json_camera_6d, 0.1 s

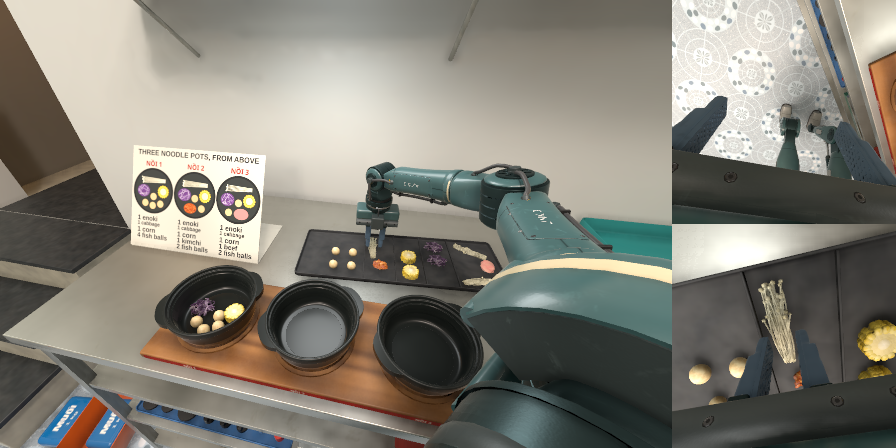R 111 52 776, 0 81 59, 99 6 -8, 25. L -499 159 268, 0 82 57, 79 -35 51, 110. Base. Head -38 35. Camera 525, 0 -82 -57
{"right": {"position": [0.111, 0.052, 0.776], "rotation": [0.105, -0.583, 0.806, 0.994, 0.065, -0.082], "gripper": 0.025}, "left": {"position": [-0.499, 0.159, 0.268], "rotation": [-0.617, -0.450, 0.645, 0.787, -0.353, 0.506], "gripper": 0.110}, "base": [0.000, 0.000, 0.000], "head": [-0.665, 0.609]}

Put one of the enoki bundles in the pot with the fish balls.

{"right": {"position": [0.111, 0.061, 0.783], "rotation": [0.104, -0.584, 0.805, 0.995, 0.065, -0.082], "gripper": 0.025}, "left": {"position": [-0.499, 0.159, 0.268], "rotation": [-0.617, -0.450, 0.645, 0.787, -0.353, 0.506], "gripper": 0.110}, "base": [0.000, 0.000, 0.000], "head": [-0.665, 0.610]}
